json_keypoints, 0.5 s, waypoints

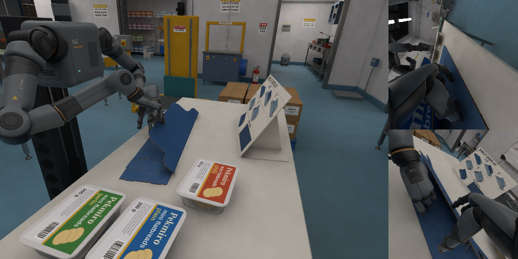R 435 -108 103, 1 -1 -100, 86 51 1, 61, tips 17 -6 124, 28 99 125, 6 44 75, -13 41 67. L 442 11 8, 55 -13 -82, 9 99 -10, 30, tips 17 -15 108, 27 -78 109, 6 -44 75, -13 -40 67. Base. Camera 716 -943 476, -11 90 -42, 99 13 3
{"right": {"points": [433.9, -107.4, 222.5, 400.5, -128.8, 102.3, 469.7, -87.5, 102.8], "thumb": [16.9, -5.9, 123.9], "index": [28.3, 98.6, 125.0], "middle": [5.6, 43.8, 74.9], "ring": [-13.1, 40.6, 67.0]}, "left": {"points": [375.9, 26.3, 107.0, 444.2, 35.2, 5.7, 439.9, -14.0, 10.6], "thumb": [17.2, -14.8, 107.8], "index": [26.8, -78.0, 109.4], "middle": [5.6, -43.8, 75.1], "ring": [-13.1, -40.2, 67.0]}, "base": [0.0, 0.0, 0.000]}

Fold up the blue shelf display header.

{"right": {"points": [427.3, -107.6, 208.1, 398.5, -126.2, 88.3, 454.9, -90.1, 87.8], "thumb": [17.1, -5.8, 123.2], "index": [27.6, 90.5, 125.8], "middle": [5.6, 43.9, 74.9], "ring": [-13.1, 40.8, 67.1]}, "left": {"points": [380.3, 30.1, 88.9, 446.8, 35.6, -13.1, 443.3, -7.1, -8.6], "thumb": [17.9, -18.8, 107.3], "index": [26.8, -74.0, 108.3], "middle": [5.6, -43.9, 69.5], "ring": [-13.2, -40.3, 61.4]}, "base": [-0.1, 0.0, 0.000]}
